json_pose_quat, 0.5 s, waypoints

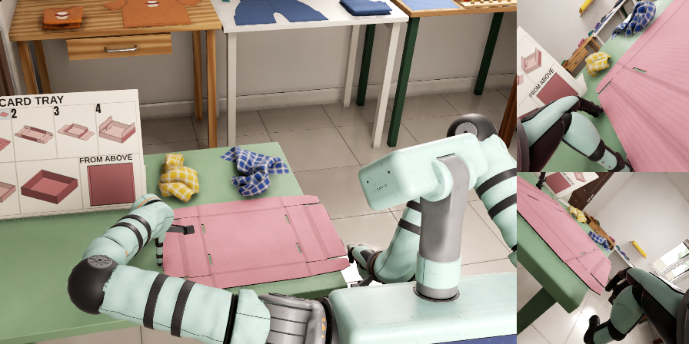R 425 1 20, 28 3 -96, 96 9 28, 30, tips 13 10 91, 13 68 91, 5 37 63. L 581 435 11, 1 1 -100, -100 -9 -1, 81, tips 13 10 103, 17 -88 105, 3 -90 105. Base. Camera -501 397 972, 81 -15 -57, -16 -99 3
{"right": {"position": [0.425, 0.001, 0.020], "rotation": [0.095, 0.665, 0.733, 0.104], "gripper": 0.030, "thumb": [0.013, 0.010, 0.091], "index": [0.013, 0.068, 0.091], "middle": [0.005, 0.037, 0.063]}, "left": {"position": [0.581, 0.435, 0.011], "rotation": [0.007, -0.737, 0.675, -0.003], "gripper": 0.081, "thumb": [0.013, 0.010, 0.103], "index": [0.017, -0.088, 0.105], "middle": [0.003, -0.090, 0.105]}, "base": [0.000, 0.000, 0.000]}

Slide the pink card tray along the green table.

{"right": {"rotation": [0.095, 0.665, 0.733, 0.105], "thumb": [0.012, 0.010, 0.091]}, "left": {"position": [0.575, 0.382, 0.011], "rotation": [0.008, -0.743, 0.669, -0.003], "index": [0.018, -0.090, 0.104], "middle": [0.003, -0.089, 0.105]}}
